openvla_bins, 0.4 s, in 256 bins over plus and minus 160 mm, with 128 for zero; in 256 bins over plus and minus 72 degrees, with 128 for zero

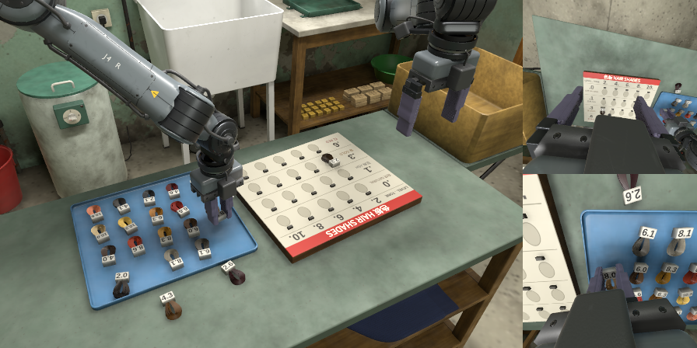R -88 85 888, -1 78 62, -79 37 -48, 23. L 290 -94 730, -1 78 62, -90 27 -35, 94. Base. Camera 1461, 1 -78 -62

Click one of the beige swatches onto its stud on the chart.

178 107 112 128 131 131 0 128 128 128 128 128 128 255 128 128 128
